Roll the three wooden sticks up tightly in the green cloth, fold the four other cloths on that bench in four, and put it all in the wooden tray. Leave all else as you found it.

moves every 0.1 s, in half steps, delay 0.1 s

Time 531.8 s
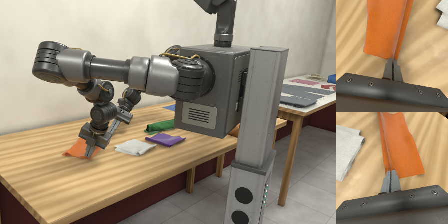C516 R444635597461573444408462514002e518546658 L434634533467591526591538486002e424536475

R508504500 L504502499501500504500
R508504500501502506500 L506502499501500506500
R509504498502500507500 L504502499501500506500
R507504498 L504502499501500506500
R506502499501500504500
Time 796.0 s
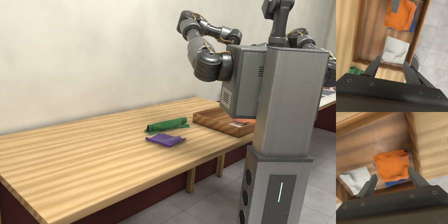C516 R629607695501600501576499565079e678513665 L598588654514598515573500432060e530502644

R487466509500510502500
R490476508
R493486504498504500500
R498494501
R500498500
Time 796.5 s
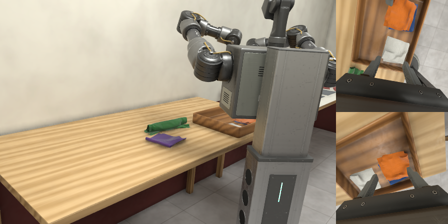C516 R627600697500600500580500560079e675510663 L598588654514598515573500432060e530502644

hold
hold
L496500499500504500500
L490502498500510502500
L483504496500518502500
L477506494501526504497
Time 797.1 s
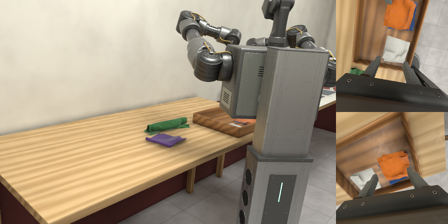C516 R627600697500600500580500560079e675509663 L596588653515598514568501427060e528503643

L469506492501532504500
L465508491501536504500
L463508493501538504500
L463508493501538504497
L463508493501538504500
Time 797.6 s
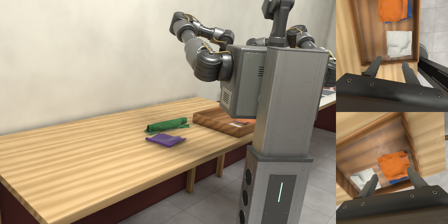C516 R627600697500600500580500560079e675509663 L589590652515598511545503411054e521504642

L463508491501538506500
L463508491501538506500
L463508491501540506500
L463510493501538504500e468502486
L463510493501538504496
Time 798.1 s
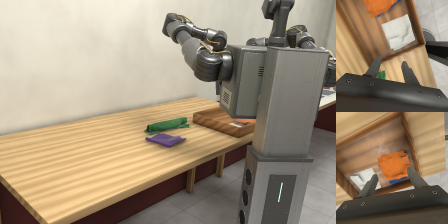C516 R627600697500600500580500560079e675510663 L578593649513599507509506401054e511506639

L463508493501538504500
L463506491501540506500
L463508491501540506500
L463508493501538504500
L463508493501538504500
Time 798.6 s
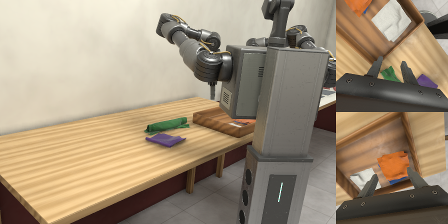C516 R627600697500600500580500560079e675510663 L570594648511599504478506403050e505507637

L461508492501538504496
L463508491501538506500
L463508491501538506495
L463508493501540506500e481498487
L463508493501540504500e479498485
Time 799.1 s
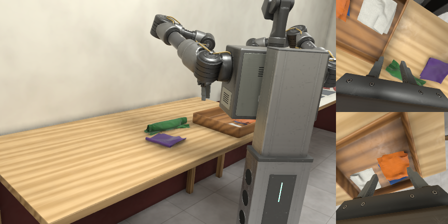C516 R627600697500600500580500560079e675510663 L560597646508600501447505415045e499509634

L463508493501538504500
L463508491501538504497
L463508493501538506500
L463508493501538506500
L465508493501536504500
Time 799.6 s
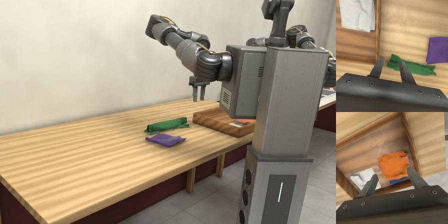C516 R627600697500600500580500560079e675510663 L550599644503600500420502441042e492509629

L469508492501534504500e485494486
L475506494501528502500e491490487
L481504495501522502497
L486502497500514502497
L492502498500508502497
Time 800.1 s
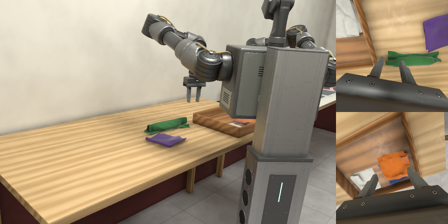C516 R627600697500600500580500560079e675509663 L544600642501600500409501460039e489509627

hold
L498500500
hold
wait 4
B500500503
B500500512
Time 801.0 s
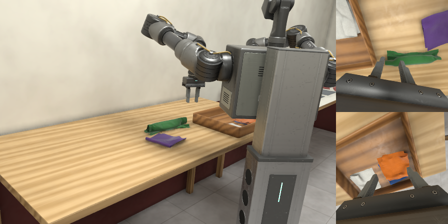C516 R627600697500600500580500560079e675509663 L543600642500600500408500461039e489509626

B500500526
R496500499 B500500540
L495500497 B500500552
R494498499 B500500560
B500500567
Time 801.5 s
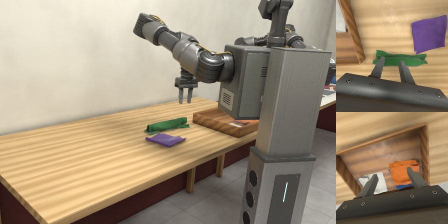C516 R606601697500600500571500570079e661510670 L531600632500600500414500449039e481509612

B500500572
R500500498 B500500575
B500500574
B500500570
B500500565
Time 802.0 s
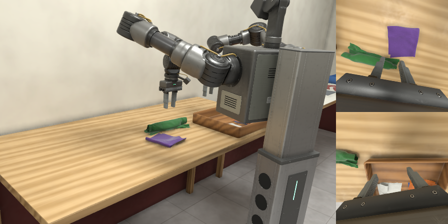C516 R566600689500600500550500587079e627509678 L511601606500600500431500428039e469509573

B500500557
L502500500 B500500546
B500500534
R503500503 L501500502 B500500521
hold
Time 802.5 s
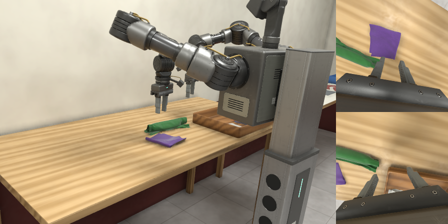C516 R541600678501600500533500594079e600509678 L503601586500600500445500416039e467509542

R505500503 L503498503
R503500503
hold
L500500500500502500500
hold
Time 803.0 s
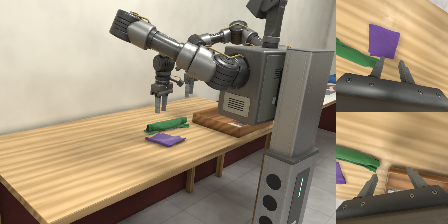C516 R542600679500600500533500594079e600509678 L503600586500600500445500417039e467509543

L500500500
hold
hold
hold
hold
L500506498
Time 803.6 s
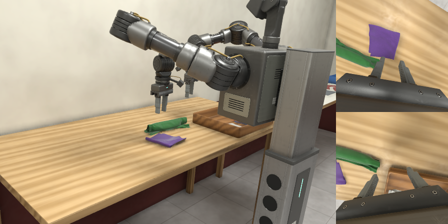C516 R542600678500600500533500594079e600509678 L503600586500600500445500417039e467509543

L502514499
L505526495502500499500
L506538493502500499503
L506550491502500499500
L508556492505498497500
